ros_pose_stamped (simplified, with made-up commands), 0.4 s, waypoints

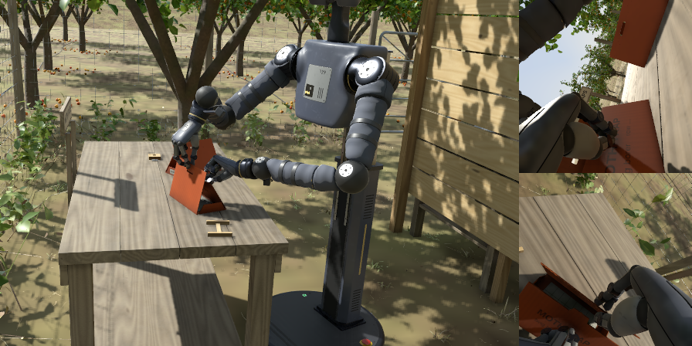R 523 -120 137, -18 -3 -98, 98 11 -18, 7, tips 14 35 125, 25 57 128, 7 58 124, -10 43 57, -22 42 52. L 465 -112 70, 67 -38 -64, 3 87 -49, 0, tips 15 -42 124, 24 -50 126, 6 -50 125, -10 -43 55, -22 -42 50. Base. Camera 1237 1400 616, -52 -80 -29, -85 53 7
right_pose: {position: {x: 0.5228, y: -0.1197, z: 0.1370}, orientation: {x: -0.665, y: -0.741, z: 0.069, w: 0.057}}
right_gripper: {position: 0.0071}
right_thumb: {thumb_x: 0.0144, thumb_y: 0.0352, thumb_z: 0.1250}
right_index: {index_x: 0.0246, index_y: 0.0569, index_z: 0.1275}
right_middle: {middle_x: 0.0066, middle_y: 0.0577, middle_z: 0.1244}
right_ring: {ring_x: -0.0099, ring_y: 0.0427, ring_z: 0.0571}
right_little: {little_x: -0.0219, little_y: 0.0416, little_z: 0.0521}
left_pose: {position: {x: 0.4646, y: -0.1115, z: 0.0702}, orientation: {x: -0.078, y: 0.901, z: -0.241, w: 0.353}}
left_gripper: {position: 0.0000}
left_thumb: {thumb_x: 0.0150, thumb_y: -0.0421, thumb_z: 0.1242}
left_index: {index_x: 0.0237, index_y: -0.0501, index_z: 0.1257}
left_middle: {middle_x: 0.0063, middle_y: -0.0499, middle_z: 0.1250}
left_ring: {ring_x: -0.0105, ring_y: -0.0431, ring_z: 0.0551}
left_little: {little_x: -0.0222, little_y: -0.0424, little_z: 0.0501}
base: {forward: 0.0000, left: 0.0000, turn_left: 0.000}

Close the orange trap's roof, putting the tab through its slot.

right_pose: {position: {x: 0.5131, y: -0.1226, z: 0.1361}, orientation: {x: -0.573, y: -0.801, z: 0.138, w: 0.106}}
right_gripper: {position: 0.0227}
right_thumb: {thumb_x: 0.0145, thumb_y: 0.0299, thumb_z: 0.1248}
right_index: {index_x: 0.0237, index_y: 0.0721, index_z: 0.1230}
right_middle: {middle_x: 0.0066, middle_y: 0.0635, middle_z: 0.1254}
right_ring: {ring_x: -0.0099, ring_y: 0.0411, ring_z: 0.0635}
right_little: {little_x: -0.0217, little_y: 0.0399, little_z: 0.0560}
left_pose: {position: {x: 0.4654, y: -0.1117, z: 0.0701}, orientation: {x: -0.078, y: 0.901, z: -0.241, w: 0.353}}
left_thumb: {thumb_x: 0.0164, thumb_y: -0.0557, thumb_z: 0.1189}
left_index: {index_x: 0.0221, index_y: -0.0435, index_z: 0.1228}
left_middle: {middle_x: 0.0056, middle_y: -0.0436, middle_z: 0.1219}
left_ring: {ring_x: -0.0104, ring_y: -0.0416, ring_z: 0.0598}
left_little: {little_x: -0.0211, little_y: -0.0403, little_z: 0.0538}
